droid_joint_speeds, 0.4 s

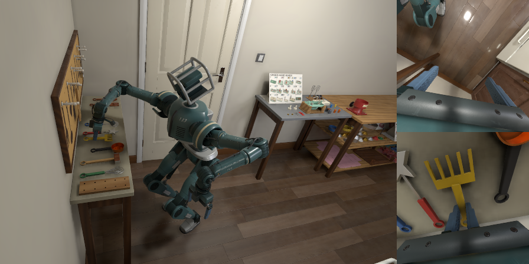R joints 102 58 -102 103 85 -83 67, 496 -306 32, 19 -8 -98, 37 93 0, 15. L joints 19 114 -27 114 109 -76 12, 317 471 57, 0 0 -100, 0 100 0, 110. Torso joints 239. Base. Camera 908 945 961, -61 -58 -54, -75 64 15

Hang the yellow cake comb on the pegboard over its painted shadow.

[0.30, 0.23, 0.16, 0.54, -0.45, -0.19, 0.31, 1.00, 0.00, 0.00, 0.00, 0.00, 0.00, 0.00, 0.00, 0.00, 0.000, 0.000, 0.000, 0.000]
